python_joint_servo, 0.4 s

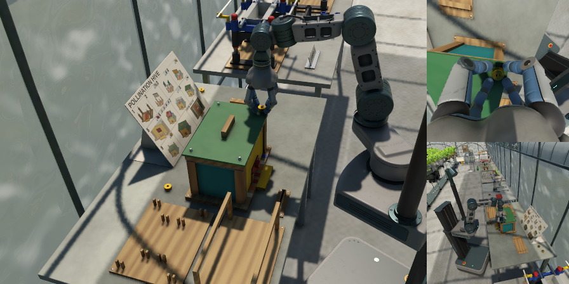R joints 33 -65 11 95 -1 74 -135, 511 107 206, 0 0 -100, -98 21 0, 36, tips 0 -28 158, 28 0 158, 0 27 158, -28 0 158. Torso joints 585. Base. Camera -288 1087 1061, 58 -53 -62, -71 -70 -7
arm.servo_j([0.577, -1.138, 0.185, 1.665, -0.010, 1.289, -2.361])
arm.gripper.move(0.036)
arm.move_thumb(0.000, -0.028, 0.158)
arm.move_index(0.028, 0.000, 0.158)
arm.move_middle(0.000, 0.027, 0.158)
arm.move_ring(-0.028, 0.000, 0.158)
torso.move(0.585)
base.move(0.000, 0.000, 0.000)

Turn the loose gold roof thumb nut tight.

arm.servo_j([0.595, -1.160, 0.199, 1.645, -0.011, 1.300, -2.893])
arm.gripper.move(0.007)
arm.move_thumb(0.000, -0.020, 0.157)
arm.move_index(0.021, 0.000, 0.157)
arm.move_middle(0.000, 0.020, 0.157)
arm.move_ring(-0.021, 0.000, 0.157)
